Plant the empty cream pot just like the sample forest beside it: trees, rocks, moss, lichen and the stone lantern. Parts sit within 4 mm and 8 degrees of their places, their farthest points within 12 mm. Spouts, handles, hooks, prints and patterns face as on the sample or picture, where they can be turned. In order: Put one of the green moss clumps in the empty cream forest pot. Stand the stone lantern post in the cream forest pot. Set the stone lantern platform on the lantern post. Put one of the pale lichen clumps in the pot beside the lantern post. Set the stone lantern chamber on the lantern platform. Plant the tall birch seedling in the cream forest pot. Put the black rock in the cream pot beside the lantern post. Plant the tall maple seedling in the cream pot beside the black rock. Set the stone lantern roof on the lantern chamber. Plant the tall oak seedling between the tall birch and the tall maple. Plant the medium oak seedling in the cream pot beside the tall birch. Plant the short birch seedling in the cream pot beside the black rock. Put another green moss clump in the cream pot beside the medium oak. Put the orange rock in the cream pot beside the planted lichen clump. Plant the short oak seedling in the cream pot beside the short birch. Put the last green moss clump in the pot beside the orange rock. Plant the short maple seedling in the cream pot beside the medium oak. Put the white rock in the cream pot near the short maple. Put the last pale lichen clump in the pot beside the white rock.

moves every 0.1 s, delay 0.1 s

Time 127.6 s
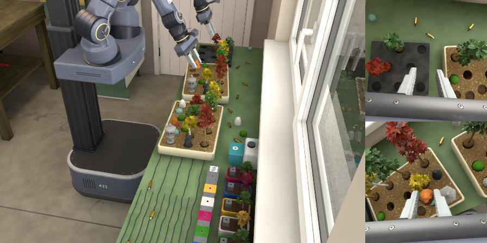C537 R514692610546588491448518417029e449571620 L537688688542591492480500402037e473567700

R490534535494509514500
R493534533496508511500
R497528524498505507500
R499519514499503503500
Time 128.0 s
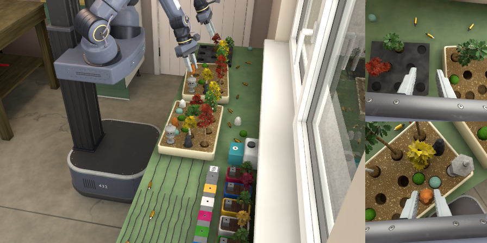C537 R510708625527594479436501423029e462582622 L537688688542591492480500402037e473567700

R500509506
R500503501500500500500
hold
R499499499
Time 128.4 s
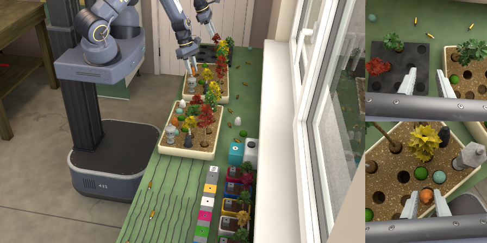C537 R510710627526594478435500424029e464585623 L536688688542591492480500402037e473567700

R499500499
R498505499
R498511499501500500500
R499515499
R499515499
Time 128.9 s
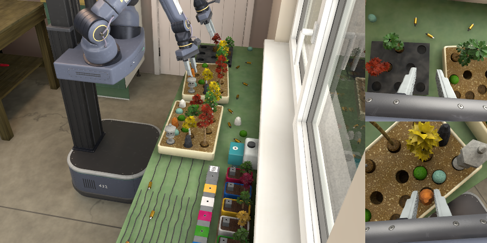C537 R510713627526594478435500424029e464586624 L536688688542591492480500402037e473567700

R498513499
R499509500
R499505500
hold
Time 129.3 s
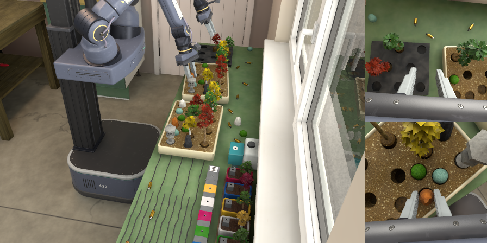C537 R510718626526594479435500424029e466591628 L537688688542591492480500402037e473567700

hold
hold
R499500499500500500508
hold
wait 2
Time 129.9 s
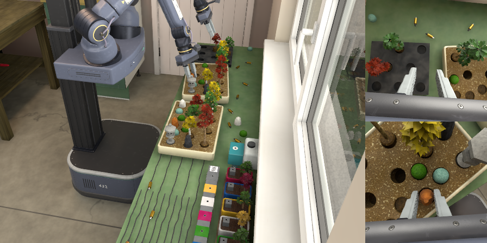C537 R510719626526594479435500424031e466591628 L537688688542591492480500402037e473567700

hold
hold
R499498500 L499499500500500500484
R498492501 L500502502500498499500
R497484501 L502506504500496497500
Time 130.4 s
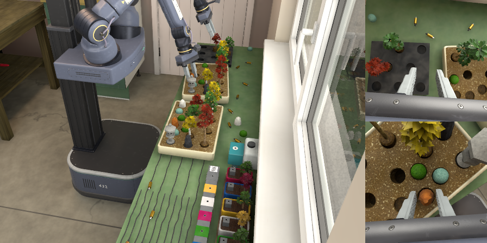C537 R510718627526594479435500424037e466591627 L537688688542590492481500402037e473567700

R496473498500501500500 L504511506499492493500
R495465493499503499500e489473479 L506513509499488490500
R498458482499505499500e487469471 L506513510499486488500
R503455470499506499506e487468465 L506512510499486487500e522514469
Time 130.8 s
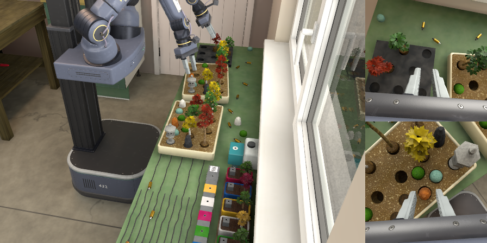C537 R509705624526594477433500426037e461580620 L539693692554584498496500400021e479571693

R510456462499506499500 L507511510500486487500e523517467
R515460458498506498500 L508510508501485487500e523521466
R520464456498507498500 L507511509502484487500e522524465
R523468455498507499500 L507510508503485487500e521527464
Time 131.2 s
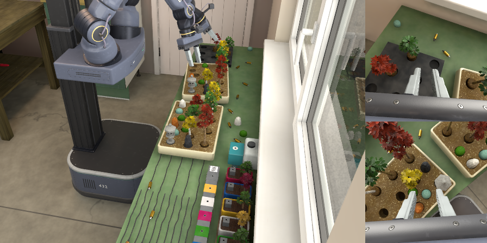C537 R515688608526593473426501432043e457570604 L542698696567573511517500402021e489579679

R528473454498507499500 L509510507503485487500e520530463
R531479454498507498500 L509510507503485487500
R536485453497507498500 L509511507504485488500
R537491454497508498500 L509511507505485488500
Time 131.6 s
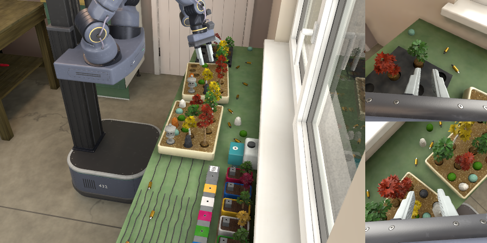C537 R526679591524592469421500439043e458569595 L546702699574562527535500406021e495588669

R538498456497508498500 L510511507506486489500
R538503457498507498500 L509512507506487490500
R538511456498507498500 L507510506505489492500
R537518456497507498500 L503507504503492494500
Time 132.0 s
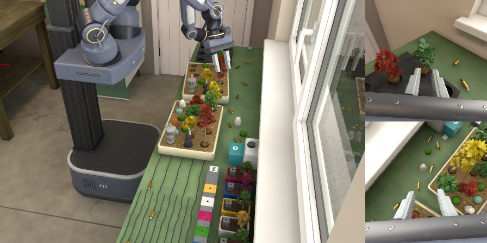C537 R544680571522590463414500449043e470578588 L550708702575546548554500416021e500605653

R532526459497507498500 L501503502
R527531461498507498500
R521537462498507498500
R516543463498507499500
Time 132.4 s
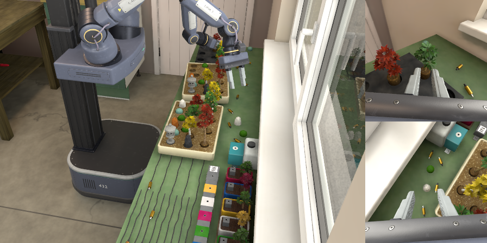C537 R556693554519588457409500458043e482594583 L551709702574544551556500417021e500608652

R508546467498506499500
R502544470498505498500
R499535479498504498500
R498525487498503499500
